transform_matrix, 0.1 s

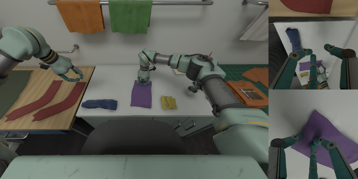R 579 -67 441, 0 0 -100, -100 3 0, 25, tips 0 -43 146, 8 5 146, -8 5 147. L 475 321 611, 24 -18 -95, 85 50 12, 27, tips 0 43 146, 9 -6 147, -10 -6 147. Base. Head 0 52. Camera 102 2 973, 62 0 -79, 0 -100 0
right matrix: -0.026 -1.000 0.001 0.579 -1.000 0.026 -0.002 -0.067 0.002 -0.001 -1.000 0.441; gripper: 0.025; thumb: 0.000 -0.043 0.146; index: 0.008 0.005 0.146; middle: -0.008 0.005 0.147
left matrix: -0.459 0.855 0.242 0.475 0.844 0.505 -0.182 0.321 -0.278 0.121 -0.953 0.611; gripper: 0.027; thumb: 0.000 0.043 0.146; index: 0.009 -0.006 0.147; middle: -0.010 -0.006 0.147
base: 0.000 0.000 0.000
head: -0.002 0.902

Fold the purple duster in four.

right matrix: -0.035 -0.999 -0.001 0.577 -0.999 0.035 -0.003 -0.070 0.003 0.001 -1.000 0.454; gripper: 0.026; index: 0.009 0.005 0.147; middle: -0.008 0.005 0.146
left matrix: -0.423 0.881 0.211 0.478 0.868 0.461 -0.186 0.291 -0.261 0.104 -0.960 0.595; gripper: 0.026; index: 0.009 -0.005 0.147; middle: -0.009 -0.005 0.147
